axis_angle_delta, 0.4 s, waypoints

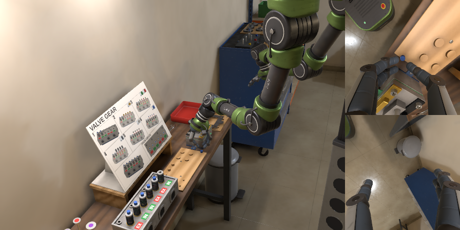R 559 -414 959, 27 -10 -96, 96 -1 27, 126, tips 0 -75 146, 12 74 147, -12 74 147. L 535 137 891, -1 -2 -100, 62 79 -2, 15, tips 0 17 145, 12 -16 146, -12 -16 147. Base. Camera -413 1164 1867, 64 -58 -50, -70 -71 -8

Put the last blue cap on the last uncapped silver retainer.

right position: 0.0 0.0 0.0
left position: -0.1 0.2 -2.6; gripper: 1.6; thumb: 0.0 0.0 0.0; index: 0.0 0.0 0.0; middle: 0.0 0.0 0.0
base: 0.0 0.0 0.0
